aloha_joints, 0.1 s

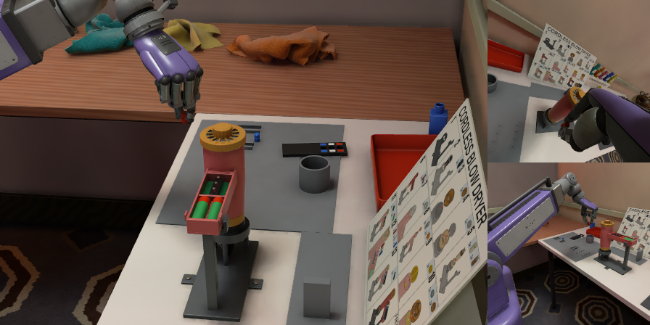R joints -29 112 42 -29 -89 48, 578 202 231, -1 0 -100, 91 -41 -1, 0, tips 15 39 122, 16 61 122, 7 33 73, -8 29 66, -17 31 59. Torso joints 498. Base. Camera 1076 -865 795, -31 82 -49, 94 33 -4
[-0.506, 1.961, 0.042, -0.504, -1.551, 0.834, 0.00, 0.015, 0.039, 0.122, 0.016, 0.061, 0.122, 0.007, 0.033, 0.073, -0.008, 0.029, 0.066, -0.017, 0.031, 0.059, 0.498, 0.000, 0.000, 0.000]

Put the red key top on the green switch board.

[-0.394, 2.034, 0.062, -0.380, -1.510, 0.576, 0.00, 0.016, 0.046, 0.119, 0.016, 0.055, 0.120, 0.007, 0.033, 0.073, -0.008, 0.029, 0.065, -0.016, 0.031, 0.060, 0.498, 0.000, 0.000, 0.000]
